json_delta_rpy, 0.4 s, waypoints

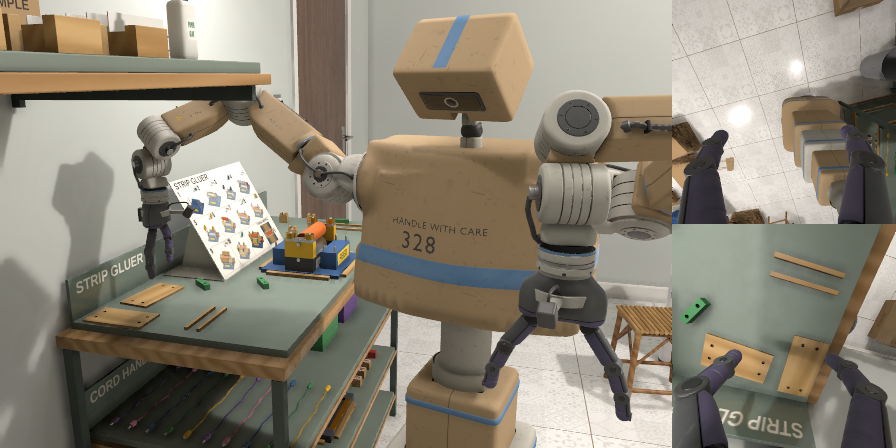R 120 -689 937, -1 1 -100, 91 42 0, 98, tips 0 -57 146, 0 57 147. L 391 219 995, 0 0 -100, 0 -100 0, 126, tips 0 75 146, 0 -74 147. Base. Camera 1058 307 1354, -84 -48 -24, -49 87 -1

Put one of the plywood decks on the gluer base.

{"right": {"position": {"x": 18.5, "y": -12.5, "z": -10.0}, "rotation": {"roll": -0.1, "pitch": -0.2, "yaw": 18.0}, "grip": 0.89, "thumb": {"thumb_x": 0.0, "thumb_y": -7.2, "thumb_z": 0.0}, "index": {"index_x": 0.0, "index_y": 7.4, "index_z": 0.0}}, "left": {"position": {"x": -0.3, "y": -0.1, "z": 0.1}, "rotation": {"roll": -0.1, "pitch": 0.0, "yaw": 0.0}}}
